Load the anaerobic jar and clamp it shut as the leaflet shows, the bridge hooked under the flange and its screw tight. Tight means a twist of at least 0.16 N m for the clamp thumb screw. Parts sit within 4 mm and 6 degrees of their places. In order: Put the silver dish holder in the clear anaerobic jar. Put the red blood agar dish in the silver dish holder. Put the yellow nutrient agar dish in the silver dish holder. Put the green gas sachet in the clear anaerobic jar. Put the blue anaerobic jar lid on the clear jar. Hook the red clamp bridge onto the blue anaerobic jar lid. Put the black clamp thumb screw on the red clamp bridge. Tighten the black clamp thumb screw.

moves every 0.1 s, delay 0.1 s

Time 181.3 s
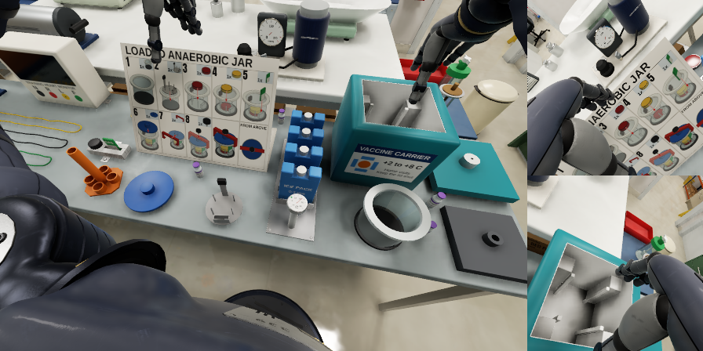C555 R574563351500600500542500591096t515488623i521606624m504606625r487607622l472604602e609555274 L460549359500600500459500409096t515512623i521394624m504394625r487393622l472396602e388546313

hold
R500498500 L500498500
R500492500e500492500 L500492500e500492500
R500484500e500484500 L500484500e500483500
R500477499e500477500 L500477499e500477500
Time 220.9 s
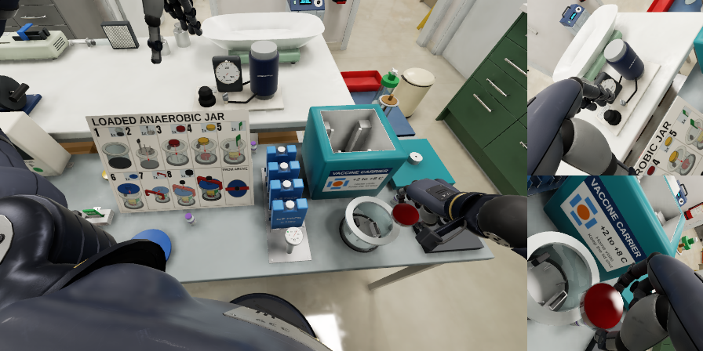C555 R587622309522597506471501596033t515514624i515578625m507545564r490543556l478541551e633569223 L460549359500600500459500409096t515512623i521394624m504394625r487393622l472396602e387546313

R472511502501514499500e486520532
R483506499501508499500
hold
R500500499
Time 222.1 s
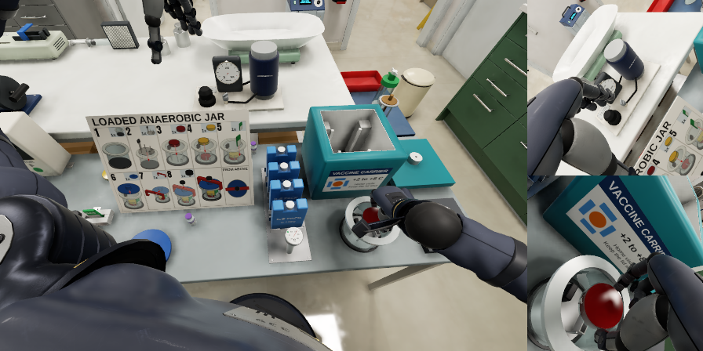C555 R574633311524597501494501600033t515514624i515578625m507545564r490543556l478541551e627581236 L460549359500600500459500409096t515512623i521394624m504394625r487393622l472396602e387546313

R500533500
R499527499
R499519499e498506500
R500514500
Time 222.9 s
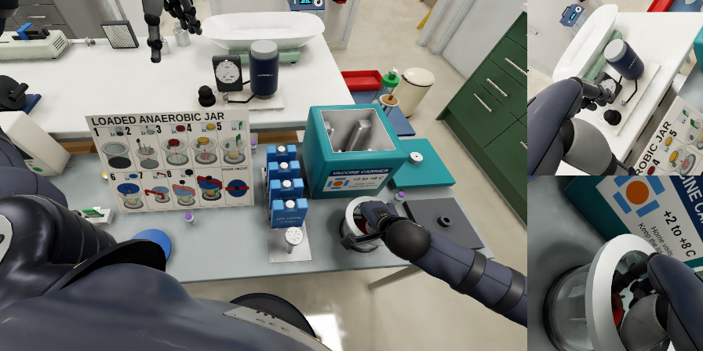C555 R574652311524597500494501600033t514514624i515578625m507545564r490543556l478541551e623588234 L460549359500600500459500409096t515512623i521394624m504394625r487393622l472396602e388546313

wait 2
R500500499
Rt501506500i500494500
Rt500502500i500498500
Rt500499500i500501500
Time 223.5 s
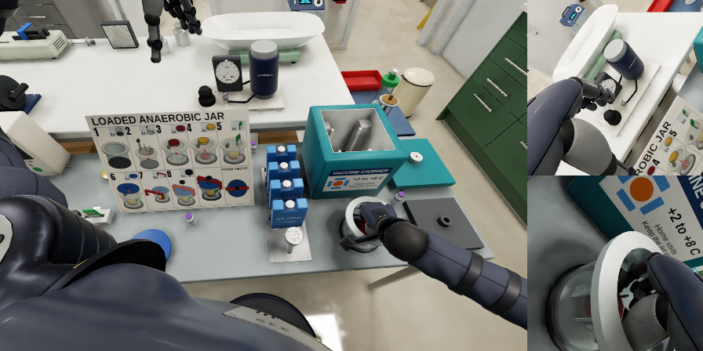C555 R574653311524597500494501600033t514514624i515578625m507545564r490543556l478541551e623589234 L460549359500600500459500409096t515512623i521394624m504394625r487393622l472396602e388546313

Rt500498500i500502500
Rt500496500i500503500
Ri500503500
Rt500496500i500503500
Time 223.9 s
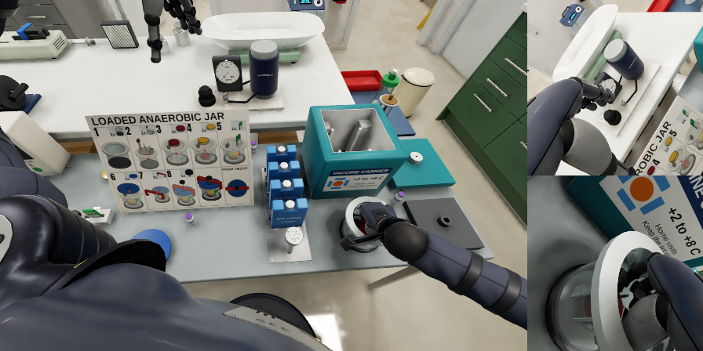C555 R574653311524597500494501600035t514513624i515580625m507545564r490543556l478541551e623589234 L460549359500600500459500409096t515512623i521394624m504394625r487393622l472396602e388546313

hold
Rt500496499i500504499
hold
Rt501499500i500501500m500499510r500497510l501498508
R500498500t501499500i500503500m500500508r500498507l501498506
R500495500i500501500m499499508r500498507l500499506
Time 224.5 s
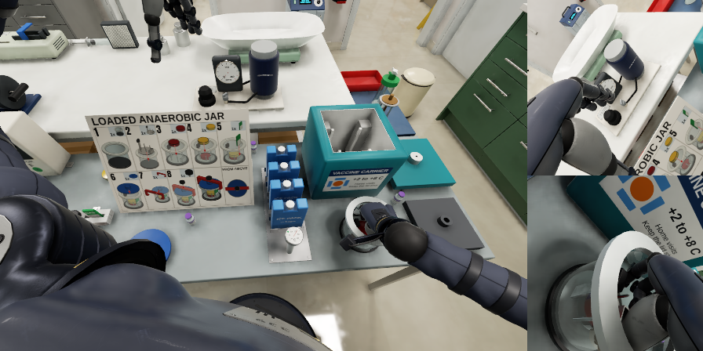C555 R574653311524597500495501600034t514512624i515579625m507545564r490543557l478541552e623589234 L460549359500600500459500409096t515512623i521394624m504394625r487393622l472396602e388546313

R500491500t501504500i501495500m500500502r500500502l500500502
R500486500t501508499i501490499m500499498r500500498l500501499
R501479500i500492499l501500497
R501474500t499497500i499505500m500500502r500500502l500500502
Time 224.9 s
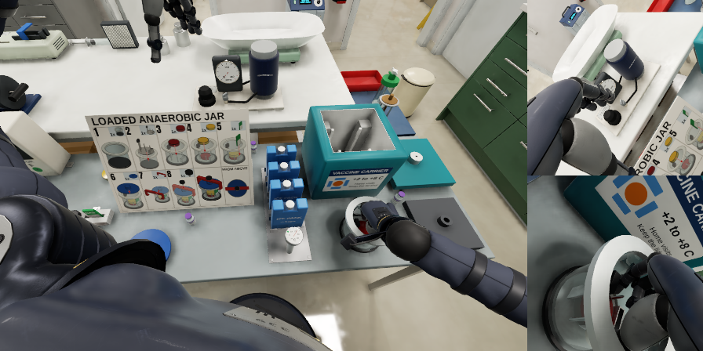C555 R574650311524597501494501600028t515516624i516575625m506544573r490540565l479539558e624588234 L460549359500600500459500409096t515512623i521394624m504394625r487393622l472396602e388546313

R501470500t499494501r500500502l500500502
R500473500r500500502l500500502e505486504
R499485500r500500501l500500501
hold
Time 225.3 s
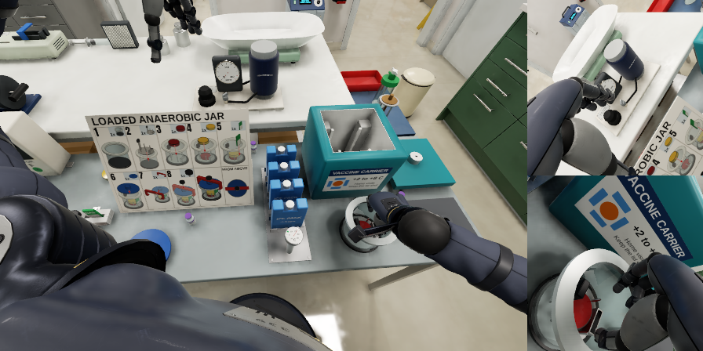C555 R574638311524597501494500600032t515514625i515580625m506544574r490540565l479539559e626583235 L460549359500600500459500409096t515512623i521394624m504394625r487393622l472396602e388546313

hold
R500497500
R501481500
R502463500
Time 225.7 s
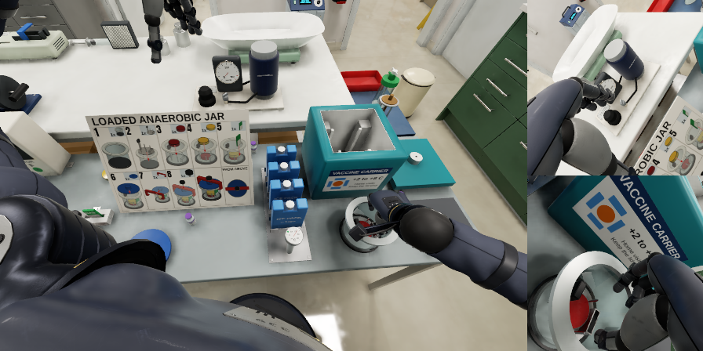C555 R574637311524597501494500600033t515513625i515580625m506544574r490540566l479539560e626582235 L460549359500600500459500409096t515512623i521394624m504394625r487393622l472396602e388546313

R501454500
R500452500
R500451501e505476509
R500452501e504475510
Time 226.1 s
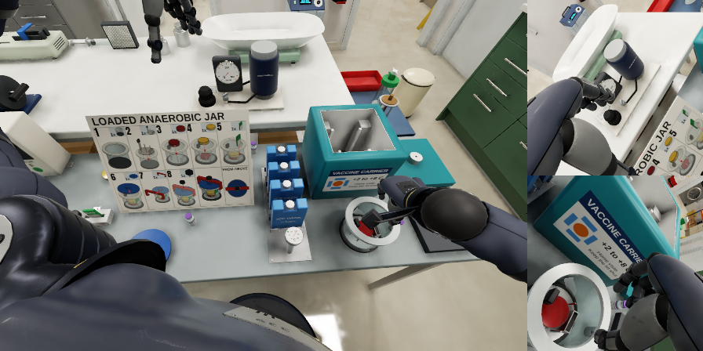C555 R574619312524597501494500600033t515513625i515580625m506544574r490540566l479539560e628575237 L460549359500600500459500409096t515512623i521394624m504394625r487393622l472396602e388546313

R500457500e503478509
R500466499
R500481500
hold
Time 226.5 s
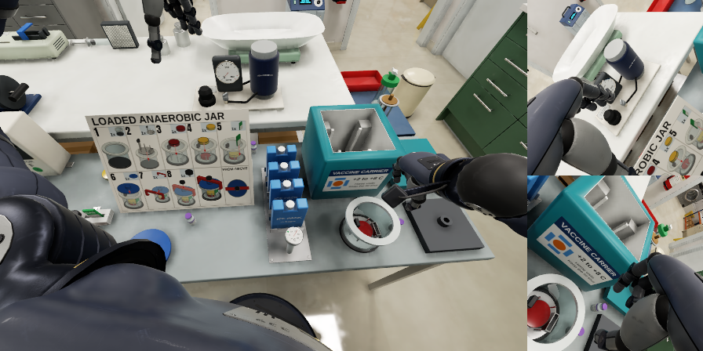C555 R574601311524597501494500600033t515513625i515580625m506544574r490540566l479539560e630566240 L460549359500600500459500409096t515512623i521394624m504394625r487393622l472396602e388546313

hold
R500500500
hold
B500500503
B500500509
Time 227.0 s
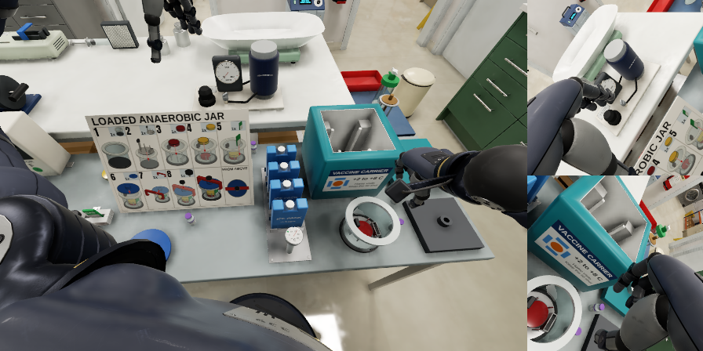C555 R574599312524597501494501600033t515513625i515580625m506544574r490540566l479539560e629565241 L460549359500600500459500409096t515512623i521394624m504394625r487393622l472396602e388546313

B500500517
R500500500 B500500524
L498500500 B500500531
R499500500 B500500537
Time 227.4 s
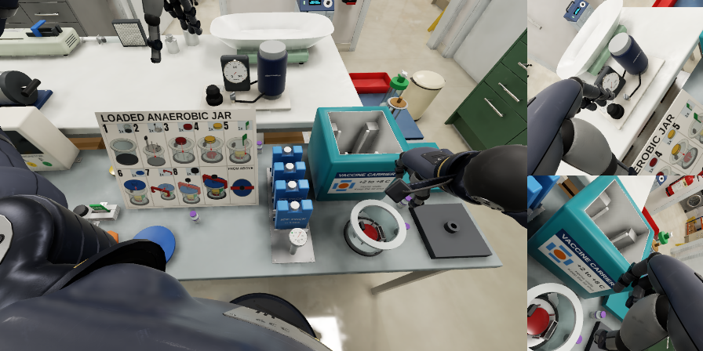C555 R574599312524597501494500600033t515513625i515580625m506544574r490540566l479539560e629565241 L460549359500600500459500409096t515512623i521394624m504394625r487393622l472396602e387546313

B500500543
B500500549
B500500555
L499500499 B500500560
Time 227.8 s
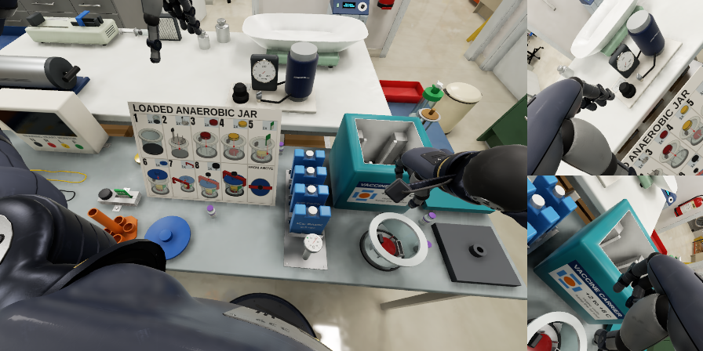C555 R574600312524597501494500600033t515513625i515580625m506544574r490540566l479539560e629565244 L459549359500600500459500409096t515512623i521394624m504394625r487393622l472396602e386546311

R499499500 B500500565
B500500569
B500500573
R500500500 B500500576
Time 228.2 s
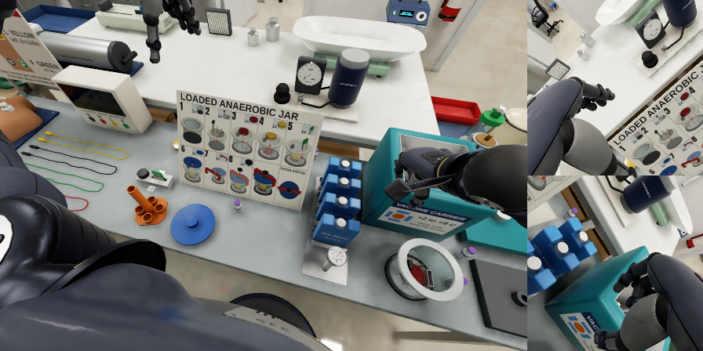C555 R574599312524597501494501600033t515513625i515580625m506544574r490540566l479539560e629565241 L459549359500600500459500409096t515512623i521394624m504394625r487393622l472396602e387546313

L499500500 B500500579
B500500582
R499500500 B500500584
B500500585
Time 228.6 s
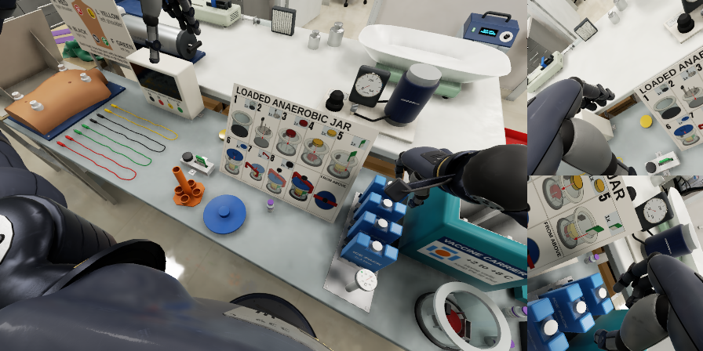C555 R574599312524597501494501600033t515513625i515580625m506544574r490540566l479539560e629565241 L459549359500600500459500409096t515512623i521394624m504394625r487393622l472396602e387546312

B500500586
B500500587
B500500586
B500500585
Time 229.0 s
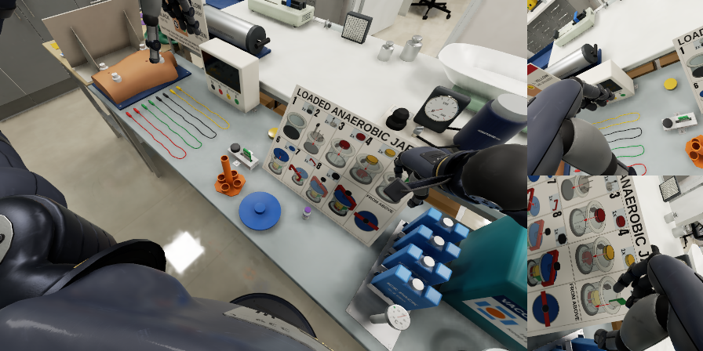C555 R574600312524597501494501600033t515513625i515580625m506544574r490540566l479539560e629565246 L459549359500600500459500409096t515512623i521394624m504394625r487393622l472396602e384546309

B500500584
B500500582
B500500579
B500500576
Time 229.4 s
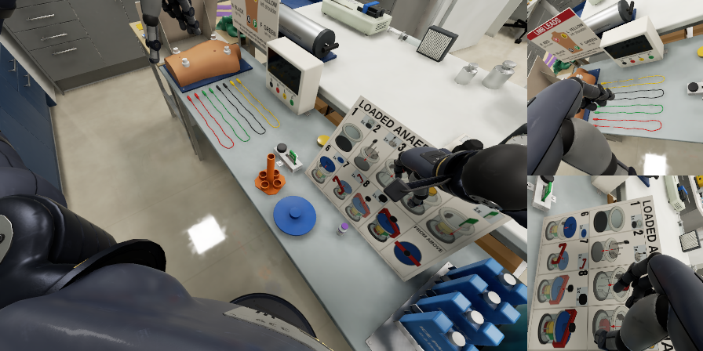C555 R574599312524597501494501600033t515513625i515580625m506544574r490540566l479539560e629565245 L459549359500600500459500409096t515512623i521394624m504394625r487393622l472396602e384546309

B500500572
B500500568
B500500563
R501500499 B500500558
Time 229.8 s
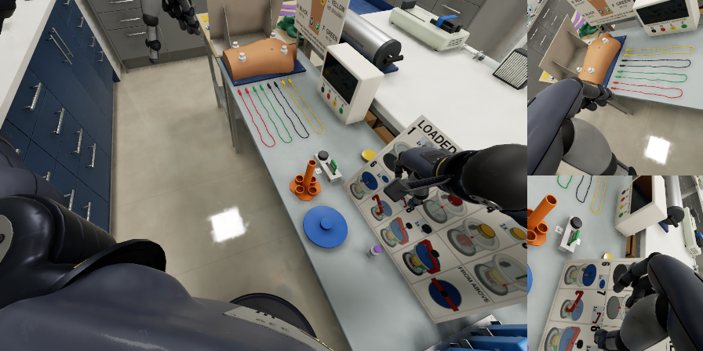C555 R574599312524597501494501600033t515513625i515580625m506544574r490540566l479539560e629565241 L459549359500600500459500409096t515512623i521394624m504394625r487393622l472396602e387546312

B500500553
L502499500 B500500547
B500500541
L501500500 B500500535
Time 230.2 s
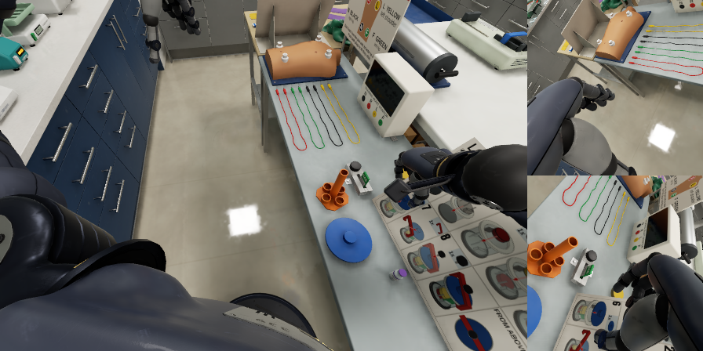C555 R574599312524597501494501600033t515513625i515580625m506544574r490540566l479539560e630565241 L459549359500600500459500409096t515512623i521394624m504394625r487393622l472396602e387546313

B500500529
B500500522
R501500499 L501500499 B500500515
R502500499 L502500500 B500500508
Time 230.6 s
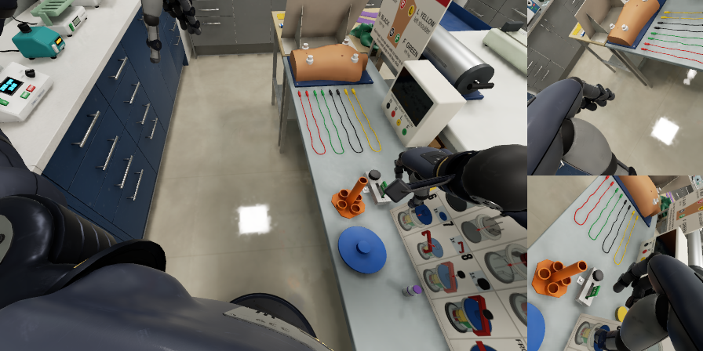C555 R574599312524597501494501600033t515513625i515580625m506544574r490540566l479539560e630565241 L459549359500600500459500409096t515512623i521394624m504394625r487393622l472396602e388546313

hold
hold
hold
hold
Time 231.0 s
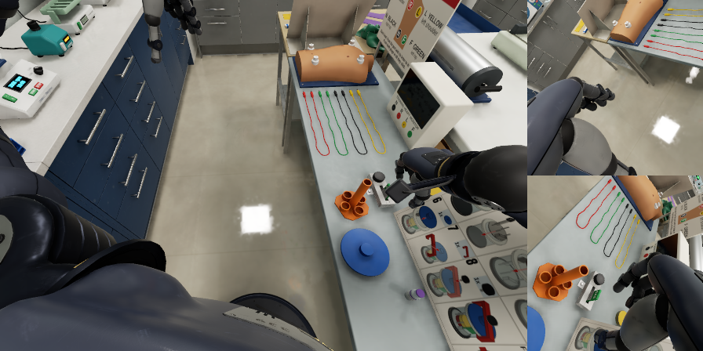C555 R574600312524597501494500600033t515513625i515580625m506544574r490540566l479539560e629565241 L460549359500600500459500409096t515512623i521394624m504394625r487393622l472396602e388546313

R506501508500504500500t500496499i500504500
R513503518500509500500t500492499i500508500
R520505524500513500500t500493500
R524507526500516501500
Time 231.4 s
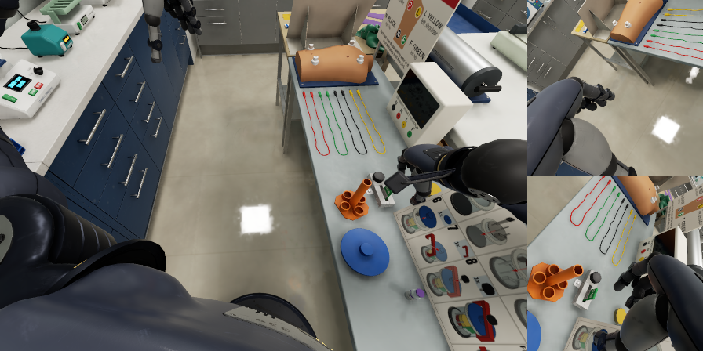C555 R577600315524597499501500600039t515510624i515584625m506544574r490540566l479539560e629565243 L460549359500600500459500409096t515512623i521394624m504394625r487393622l472396602e388546313

R526507524501518501500
R526507520501518502500
R526508518501518502500
R526509517501519503500
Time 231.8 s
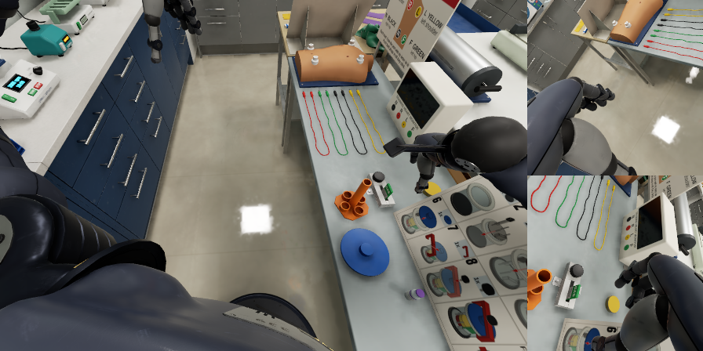C555 R586603324522597494522501597045t515505625i515588625m506544574r490540566l479539560e627567246 L460549359500600500459500409096t515512623i521394624m504394625r487393622l472396602e388546313

R526511516502519503500e496504506
R525512516502518502500e496502507
R525514515502518502500
R526515515502518502500
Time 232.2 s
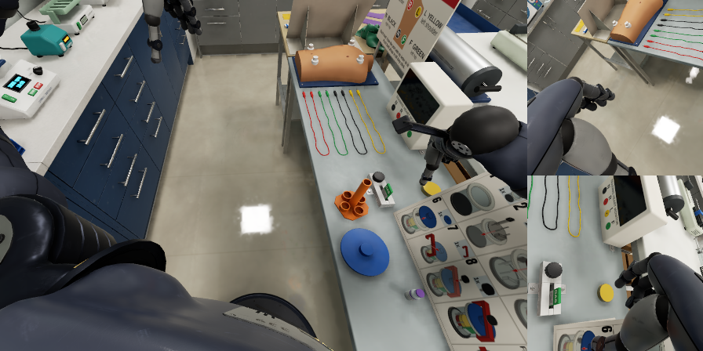C555 R598608332515598490551501586045t515505625i515588625m506544574r490540566l479539560e625569249 L460549359500600500459500409096t515512623i521394624m504394625r487393622l472396602e388546313

R527517514502518502500
R526519514503518501500
R527521513503518501500
R527523513503518501500
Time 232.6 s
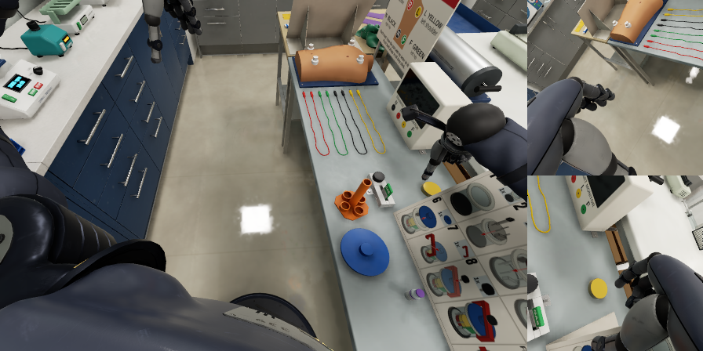C555 R609615338509599490572501569045t515505625i515588625m506544574r490540566l479539560e622572253 L460549359500600500459500409096t515512623i521394624m504394625r487393622l472396602e388546313

R528525512503518501500
R528527512503518501500
R528529511503518501500
R528531509503518501500e487508513
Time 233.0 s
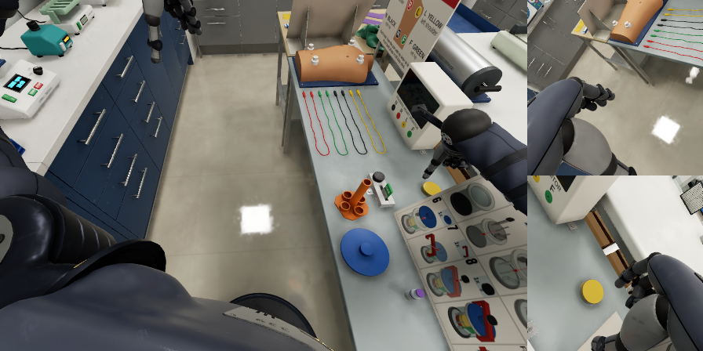C555 R621626344504600492588500547045t515505625i515588625m506544574r490540566l479539560e618577257 L460549359500600500459500409096t515512623i521394624m504394625r487393622l472396602e388546313

R529533506503518500500e486508514
R530534503502518500500e484509515
R528533499501517500500e483509514
R524528497501514499500
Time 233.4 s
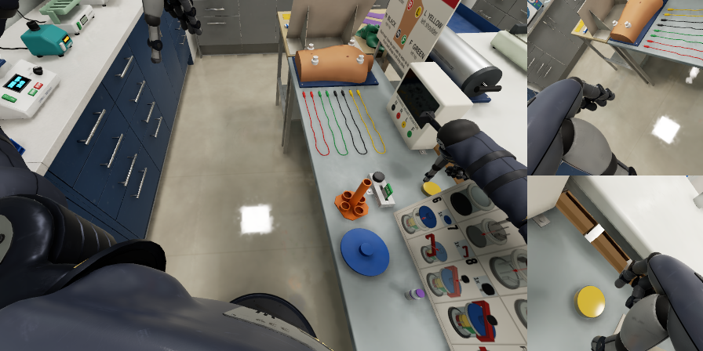C555 R632638347501600494597500525045t515505625i515588625m506544574r490540566l479539560e611581263 L460549359500600500459500409096t515512623i521394624m504394625r487393622l472396602e388546313

R514517498501508499500
hold
hold
hold
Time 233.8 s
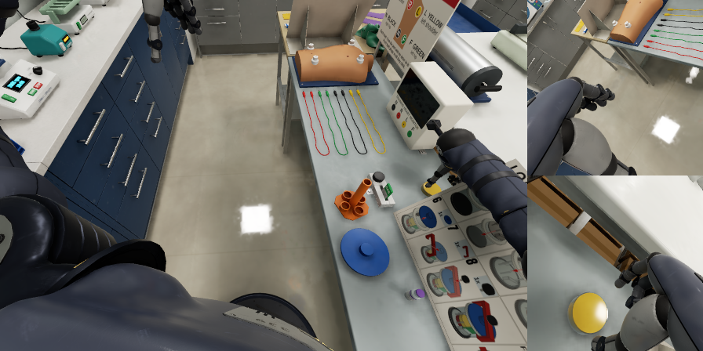C555 R640648346500600495600500509045t515505625i515588625m506544574r490540566l479539560e607583267 L460549359500600500459500409096t515512623i521394624m504394625r487393622l472396602e388546313

R499508500
R499515499
R499518499499501500500
R500516499
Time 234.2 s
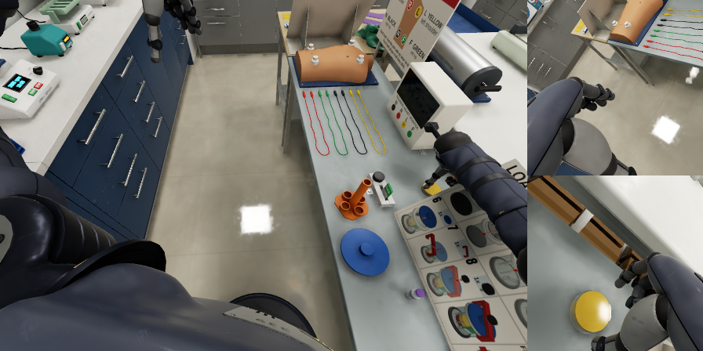C555 R640651346501600495600500509045t515505625i515588625m506544574r490540566l479539560e606584267 L460549359500600500459500409096t515512623i521394624m504394625r487393622l472396602e388546313

R500514499500500500500
R500511499
R500507500
hold
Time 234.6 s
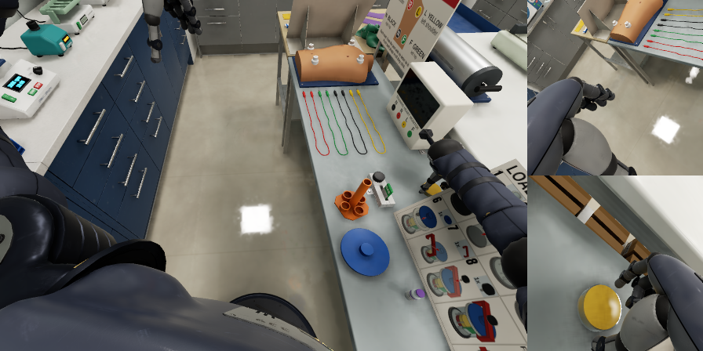C555 R640657346500600494600500508045t515505625i515588625m506544574r490540566l479539560e603586269 L460549359500600500459500409096t515512623i521394624m504394625r487393622l472396602e388546313

hold
Rt500503500i500495500
Rt500504500i500494500
Rt500504500i500494500
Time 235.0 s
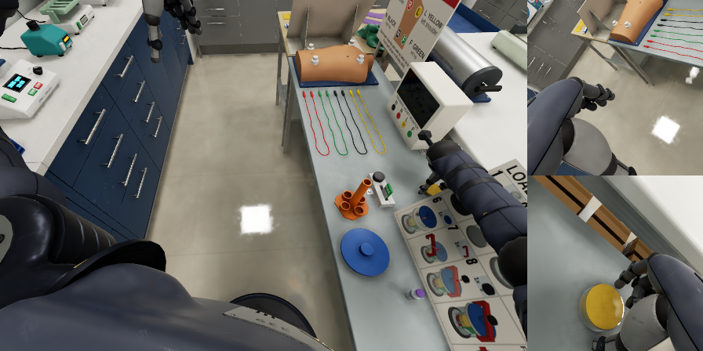C555 R640658346501600495600500508042t515507625i515585625m506544574r490540566l479539560e602586269 L460549359500600500459500409096t515512623i521394624m504394625r487393622l472396602e388546313

Rt500503500i500495500
Rt500503500i500495500
Rt500503500i500495500
Rt500503500i500495500
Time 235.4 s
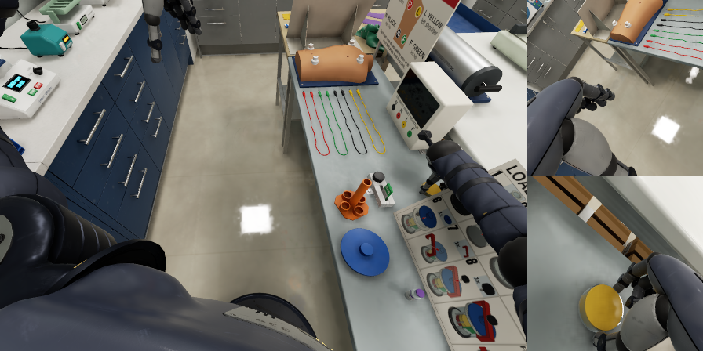C555 R640658346501600495600500508035t515510625i515578625m506544574r490540566l479539560e602586269 L460549359500600500459500409096t515512623i521394624m504394625r487393622l472396602e388546313

Ri501497500m500500499
Rt501507499i501493499m500500497r500500497l500500498
Rl501500497
R500498499t501509499i501492499m500500497r500500497
R500493500m500500497r500500497l501501497
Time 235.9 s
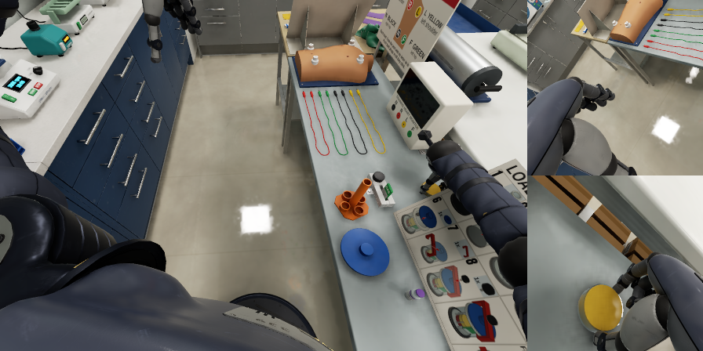C555 R640658346501600495600500508034t515511624i515577625m506544572r490540564l479539558e602586269 L460549359500600500459500409096t515512623i521394624m504394625r487393622l472396602e388546313

R500486500m500500497r500500497
R500474500i500492499m500500497r500500497l500500498
R500464500m500500497r500500497l500500498
R500456500e517482494
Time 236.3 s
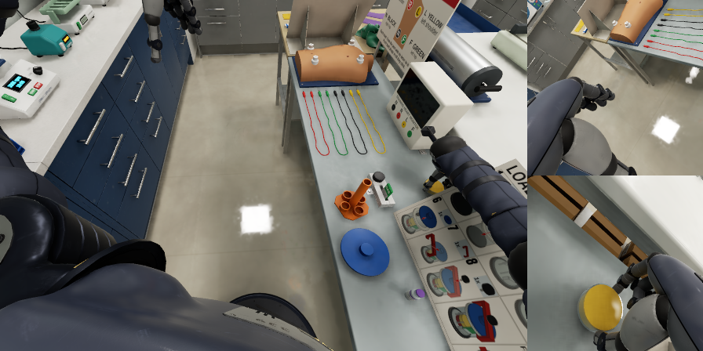C555 R639652345501600495600500508033t515512624i515577625m506544568r490540561l479540555e605584267 L460549359500600500459500409096t515512623i521394624m504394625r487393622l472396602e388546313

R500452499m500500497r500501498l500501498e516479495
R500450500e513479497
R500450500e511480498
R500450500t500509500m500501499r500501499l500501499e509480499
